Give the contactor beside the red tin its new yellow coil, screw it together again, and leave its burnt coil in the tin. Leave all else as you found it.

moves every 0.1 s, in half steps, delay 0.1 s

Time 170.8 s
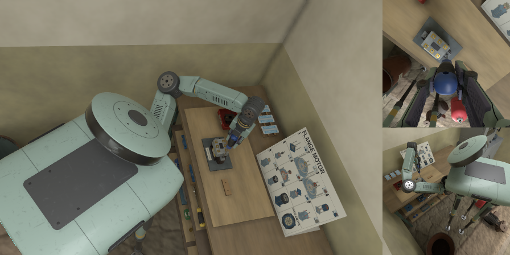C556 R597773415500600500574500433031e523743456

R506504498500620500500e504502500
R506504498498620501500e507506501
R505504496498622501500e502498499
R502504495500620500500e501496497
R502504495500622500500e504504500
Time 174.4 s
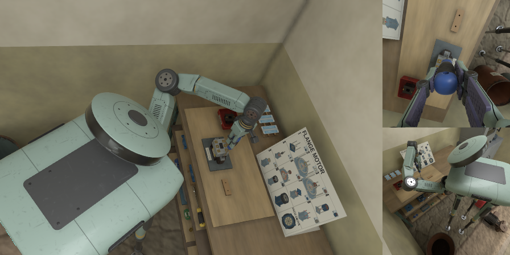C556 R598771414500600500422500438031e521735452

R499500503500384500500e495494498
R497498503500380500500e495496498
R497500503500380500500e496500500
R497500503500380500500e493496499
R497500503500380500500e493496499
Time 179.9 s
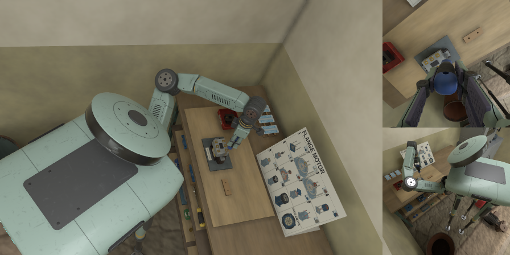C556 R598772414500600500476500403031e520735453

R496498502500380500500e496498500
R496498502500382500500e499506503
R496500502500380500500e496504502
R496500502500382500500e492492497
R494502501500380500500e493494499
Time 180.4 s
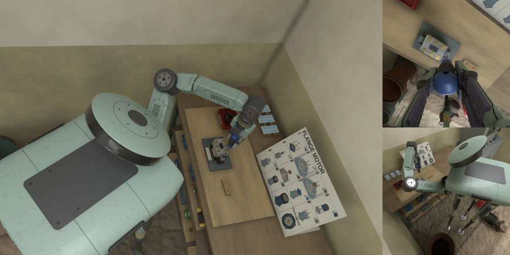C556 R597772415500600500569500427031e519735453

R495504498500388500500e496498500
R497508499500432500500e502510506
R500510500500484500500e511522511
R503508501500546500500e519534514
R504504500500594500500e523536514
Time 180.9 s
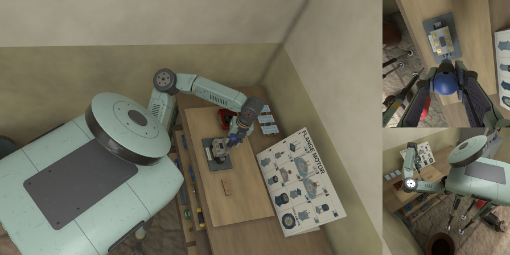C556 R596773415500600500599500489031e519737454

R504504500498616501500
R504504500498618501500e517528510
R504504500498622501500e508512503
R504504498498622501500e507508501
R503504497500622500500e504504500
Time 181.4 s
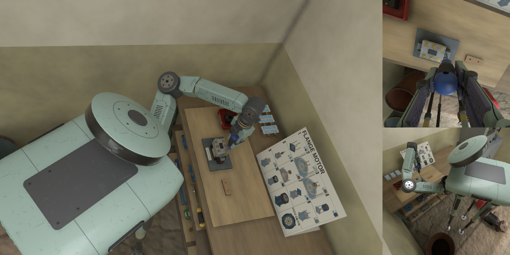C556 R598773415500600500538500408031e524744456

R503504497500620500500e507506501
R503504497498622501500e507506501
R502504495499622503500e502500499
R500504496500624500500e501498497
R499504494500620500500e503504501
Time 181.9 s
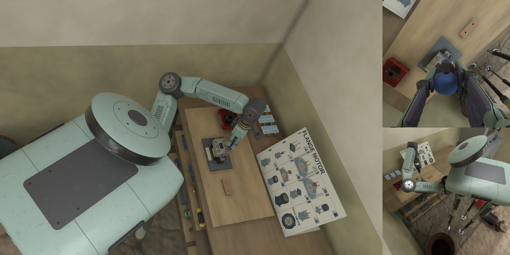C556 R598773414500600500434501425031e525744456

R498504496499620503500e500500500
R498504496499620503500e497496499
R497504497498618501500e499504503
R495504498500620500500e499504503
R495504498500620500500e496498500
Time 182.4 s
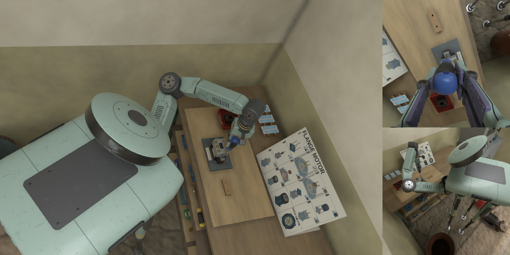C556 R598773413500600500401500515031e525744456

R496504500500620500500e496504502
R496504502501620502500e499506503
R496504502499624503500e496502502
R497504503498622501500e504514505
R497504503500610500500e510526509
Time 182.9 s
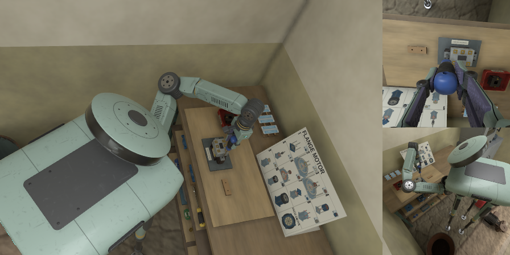C556 R596773413500600500481500598031e524745456

R499504503500572500500e507516506
R500504500500528500500
R500504500
hold
hold
R500496500
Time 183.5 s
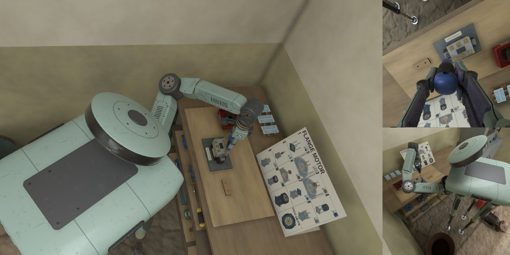C556 R596773413500600500524500597031e525748457

R502490499498492501500
R501490497500452500500
R503496497500406500500e473450483
R503498497500386500500
R504498498500384500500
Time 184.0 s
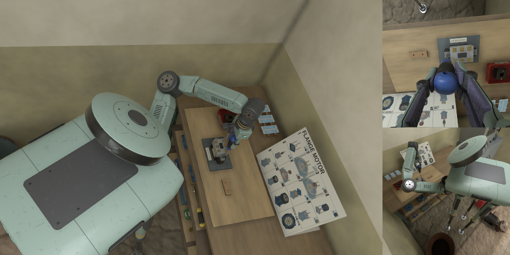C556 R596772413500600500477500597031e523742455

R504498500500380500500e486472488
R504500500500380500500e500498500
R505500502500380500500e505506502
R505500502500380500500e505506502
R503500503500382500500e500498500
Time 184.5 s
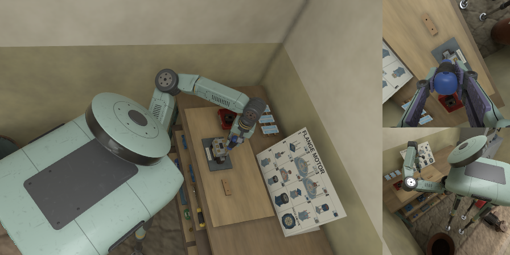C556 R598772413500600500403500522031e520735452

R503500503502380499500e497496499
R502500504502380499500e500500500
R502498504500384500500e502506504
R500498504499382498500e498500501
R500500504500382500500e496498500
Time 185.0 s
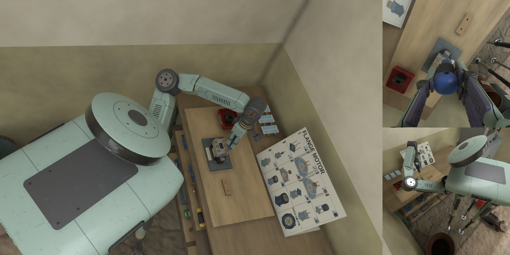C556 R598771414500600500437500422031e521735453

R497500503500384500500e497500499
R497500503500380500500e499506503
R497500503500380500500e496498500
R496500502500382500500e494496501
R496500500500380500500e496500502
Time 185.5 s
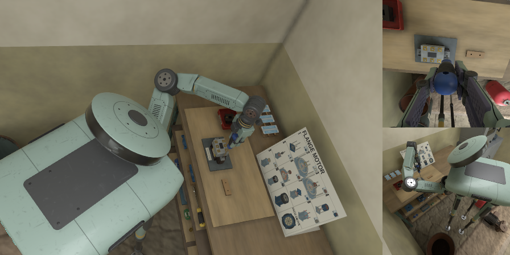C556 R598772415500600500541500409031e520735453

R496500500500380500500e493496499
R496502500500382500500e490494498
R496502500500390500500e496504502
R498506501500432500500e502512506
R500510500500484500500
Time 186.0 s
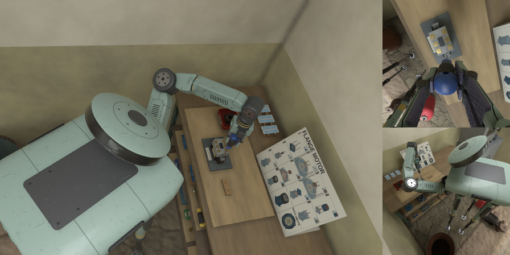C556 R597772415500600500600500491031e518735453

R500508500500544500500
R503504501500594500500e520534516
R504504500498616501500
R504504500498620501500e522534510
R504504498498622501500e515520505
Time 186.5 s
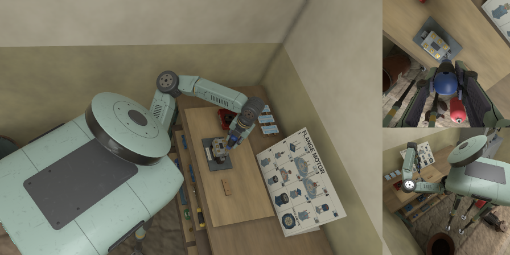C556 R597773415500600500574500433031e522742456

R504504498500620500500e507508501
R505504496500624500500e504498498
R503504497498620501500e506502499
R503504497498618501500e504504500
R502504495498622501500e504504500
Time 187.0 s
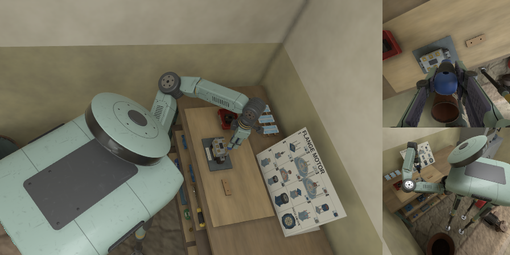C556 R598773414500600500473500404031e524744456

R500504496500620500500e505508502
R500504496500624500500e503506503
R498504496498622501500e498500501
R498504496500622500500e498500501
R497504497500622500500e501506502
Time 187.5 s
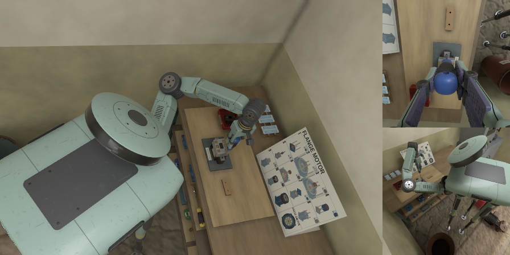C556 R598773413500600500402500481031e525744456

R497504497500622500500e498502501
R495504498500624500500e496498500
R496504500500620500500e499506503
R496504502500622500500e496502502
R496504502499622503500e494498501
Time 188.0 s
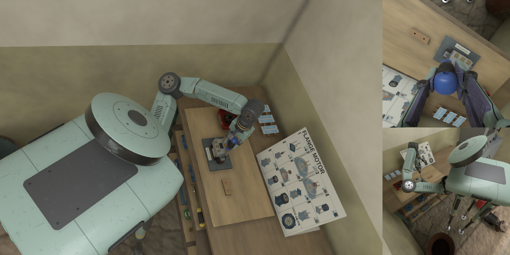C556 R597773413501600500432500573031e525745456

R496504502500618500500e502510504
R497504503500614500500
R499504503498572501500
R501504502498526501500
hold
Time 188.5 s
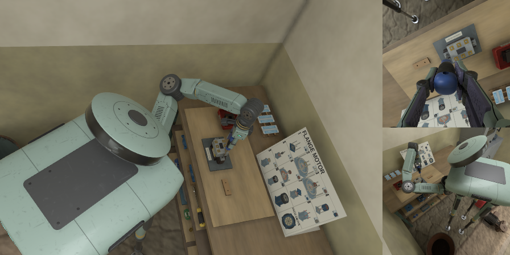C556 R596773413500600500522500597031e526749458

hold
R500496500
R502490499500494500500
R501490497500454500500e487466490
R501494497500412500500e474450485
R501498497500392500500
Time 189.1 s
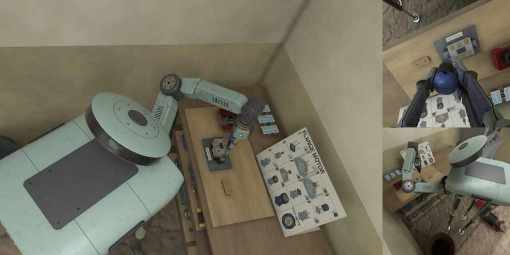C556 R596772413500600500510500600031e526746457

R504500498500390500500
R506500498500392500500e480462484
R504498498499390498500e490480491
R504498500499390498500e497496499
R505500502500390500500e505504502
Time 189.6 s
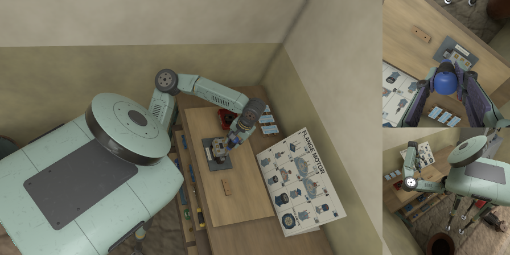C556 R597772413500600500420500559031e520735453

R505500502500388500500e501496497
R503500503500388500500e498494496
R502500504500388500500e501502502
R502500504500392500500e504508505
R502500504500392500500e501504502
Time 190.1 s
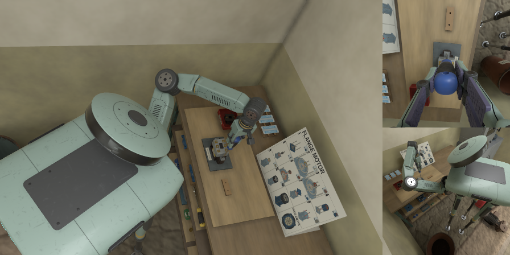C556 R598772413500600500408500460031e520735452

R500500504500390500500e497500499
R497500503500388500500e496498500
R497504503500396500500e493494499
R499508503500436500500
R500510500500484500500
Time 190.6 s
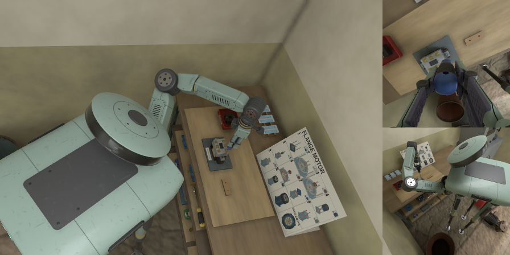C556 R598772414500600500485500401031e520735453

R501506497500542500500
R501504497500588500500
R501504497498608501500e526542515
R500504496498614501500
R500504496500612500500e519530509
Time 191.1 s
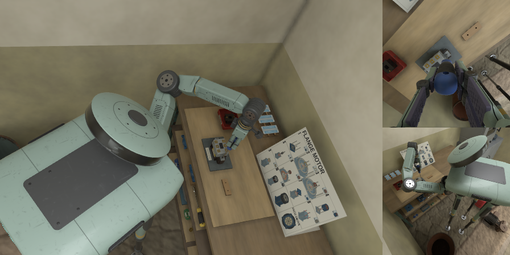C556 R598773414500600500444500417031e523741455

R498504496500614500500e509514505
R498504496498612501500e501504502
R498504496500606500500e501506502
R499504498500568500500e500502500
hold
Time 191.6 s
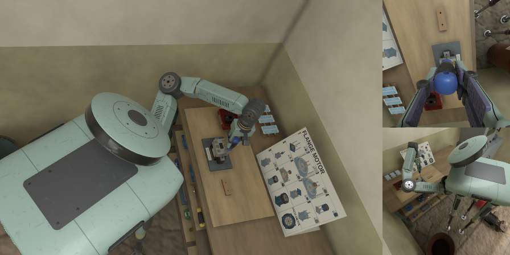C556 R598773413500600500400500503031e525744456

hold
R500504500500504500500
hold
R500504500500510500500
R499504498500538500500e496498500
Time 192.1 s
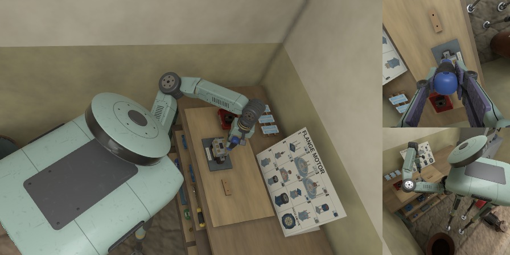C556 R598773413500600500401500513031e525744456

R497504499500564500500e498500501
R497504499500552500500
R500504500
hold
hold
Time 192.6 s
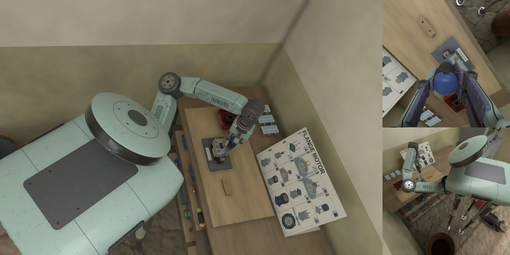C556 R597773413500600500410500544031e525745456

R502502499500488500500
R502500499500476500500
R500492500500480500500
R497484499500486500500
R483484496500452500500
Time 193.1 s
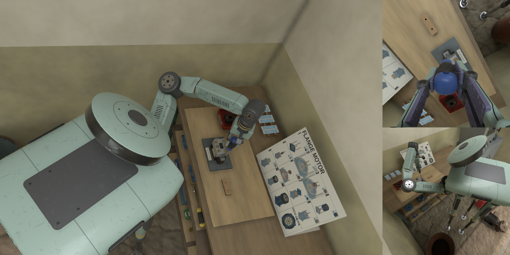C556 R598773413500600500406500533031e524743456

R468490492500410500500
R459494489500390500500
R459494491498386501500e451474492
R468496507497384499500e464498502
R476498525500386500500e471510508
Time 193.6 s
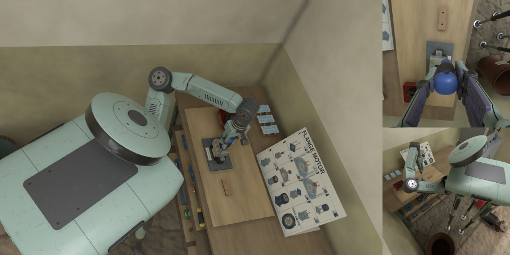C556 R590770411500600500409500458031e513733452

R484498539500386500500e472508505
R489500546500386500500e468500501
R488500549500388500500e470502500
R486498549500386500500e465494495
R487500547500388500500e471498497
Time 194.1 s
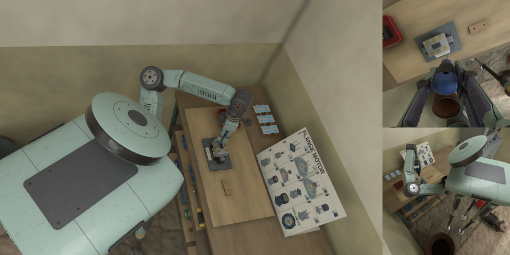C556 R585770421500600500494500400031e504735454

R488500549500386500500e471496497
R486500549500386500500e472498496
R486498545501388502500e478506500
R493500540503386501500e485498495
R503500532502388499500e495496498
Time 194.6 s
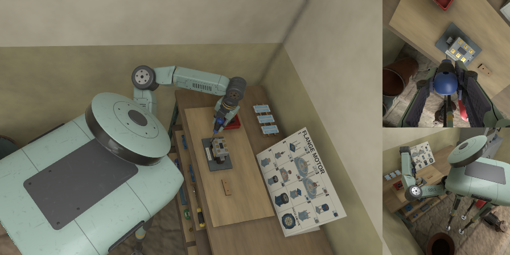C556 R581770433500600500578500438031e497735453

R519500520500386500500e515502505
R534500509500386500500e535502505
R543502504500384500500e540492498
R541500500502392499500e539496499
R526498500502434499500e526500500
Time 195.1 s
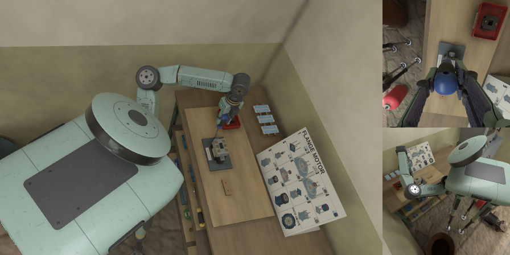C556 R587770439500600500588500548031e502734453

R511500500500476500500
R500500500499496498500
hold
R500498500500500500500
hold
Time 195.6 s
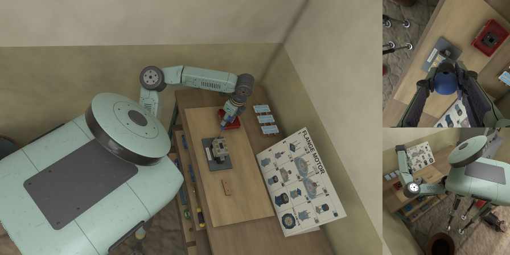C556 R590770439500600500570500571031e505734453

hold
R500508500
R500514500
R498514501
R498512501500506500500
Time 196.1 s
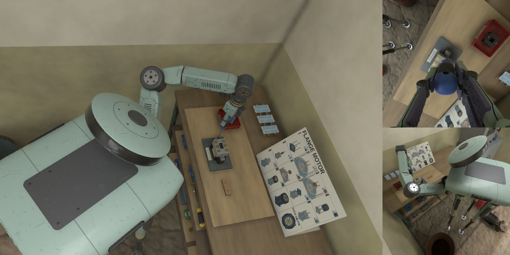C556 R591771439500600500570500571031e505734453

R501506502500544500500
R501504502500586500500
R502504504498606501500e522552526
R503504503498608501500
R503504503498608501500e511522511
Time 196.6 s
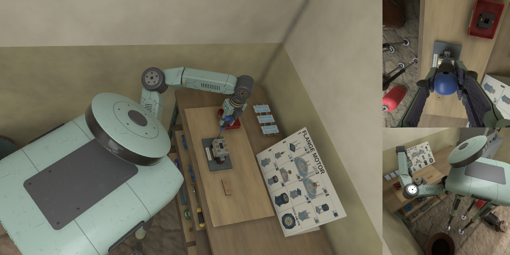C556 R591772439500600501593500537031e507741457

R503504501500608500500e502508504
R503504501499608498500e501506502
R504504500498608501500e502500499
R504504500498608501500e504502500
R504504498500600500500e499494498
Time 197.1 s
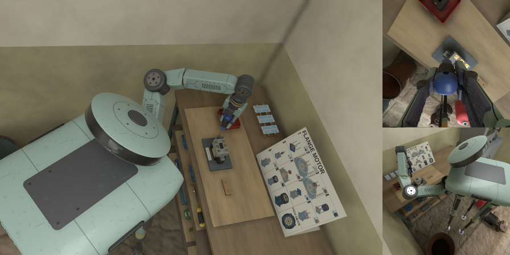C556 R592773440500600500574500433031e509744458

R502504499500564500500e496488495
R502504499498522501500
hold
hold
R501504497500548500500
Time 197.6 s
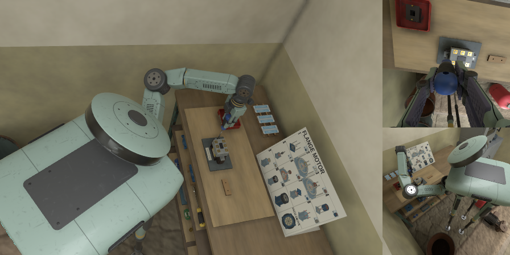C556 R592773440500600500536500407031e509742457

R501506497500596500500e504512505
R503506497498612501500e500500500
R501506497498612501500e503504501
R503506497498616501500e503502501
R500506496498616501500e503508503
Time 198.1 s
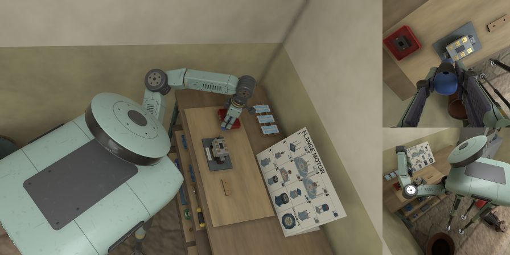C556 R592773439500600500461501408031e510744458

R500506496500616500500e501504502
R498506496500616500500e501504502
R498506496500614500500e498502501
R497506497500616500500e498502501
R497506499500614500500e499506503
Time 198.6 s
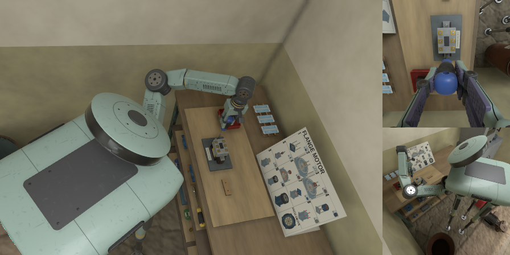C556 R592773438500600500400500491031e510744458

R497504499498614501500e496502502
R497504499500614500500e496498500
R496506500500618500500e496502502
R496506502500616500500e503518507
R499504503498608501500e500512504
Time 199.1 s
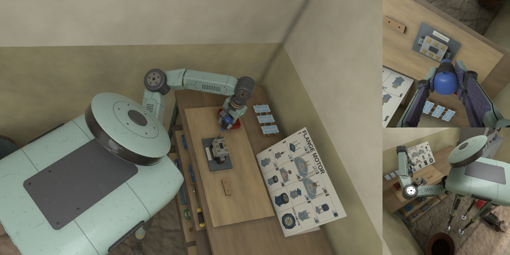C556 R591773438500600500444500583031e509744458

R501504502498568501500
R500504500500524500500
hold
hold
R500498500
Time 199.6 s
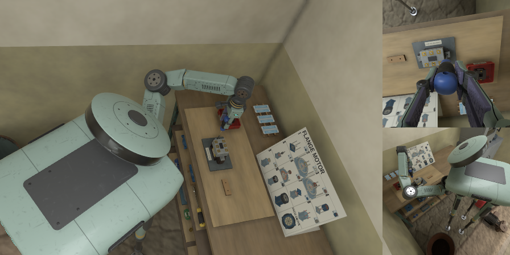C556 R591773438500600500492500600031e510746459

R500490500500492500500
R501490497500452500500e488468488
R503494497500406500500e480450478
R504498498500386500500
R504500500499384498500e489468483
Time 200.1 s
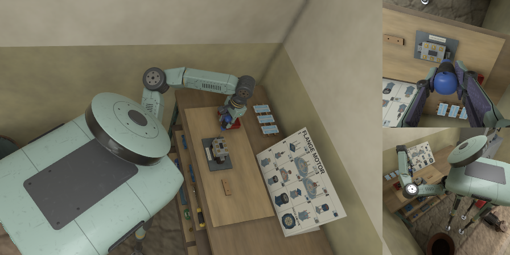C556 R591771438500600500457500590031e508740456

R504500500499382498500e494484492
R503500501500380500500e501496497
R503498503500382500500e505504502
R503500503500380500500e503500501
R503500503500382500500e501496497
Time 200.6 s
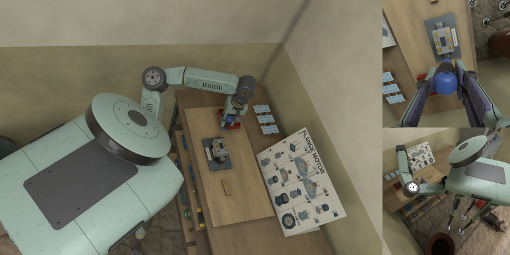C556 R592771438500600500400500502031e507735454

R502500504500382500500e503502501
R502500504500382500500e501504502
R500500504500380500500e497498499
R499500503500380500500e498502501
R499498503500382500500e500506504
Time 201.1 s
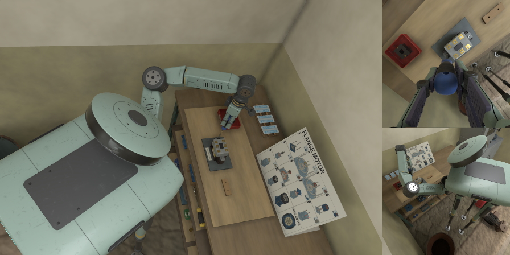C556 R593771439500600500463500407031e507735454

R497500503500380500500e498500501
R497500503500382500500e496500500
R496500502500382500500e495498498
R496500502500382500500e494494496
R496498500500380500500e496498500
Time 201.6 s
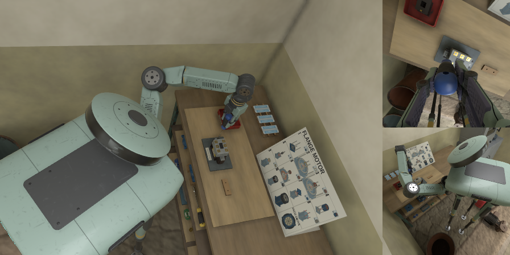C556 R592771440500600500568500426031e506735454

R496498500500380500500e497504503
R496502500500382500500e494494496
R497504497500390500500e496500500
R497508497500430500500e500510504
R500510500500482500500e503514507
